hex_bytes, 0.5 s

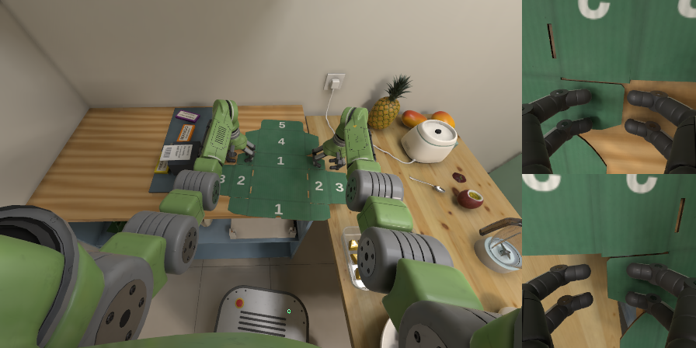R 268 719 533, -14 99 1, -99 -14 8, 37, tips 18 -26 130, 18 26 131, -18 26 131, -18 -27 131. L -87 718 563, 14 99 -1, -99 14 8, 36, tips 18 26 130, 18 -26 130, -18 -26 130, -18 26 130. Base. Head 8 56. Camera 718, 0 83 56, 100 0 0

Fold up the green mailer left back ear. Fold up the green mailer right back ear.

7FD83581B800800800B6B80080080080080080080080080080080080080C74F82A800800800B56800800800800800800800800800800800800800803803800800
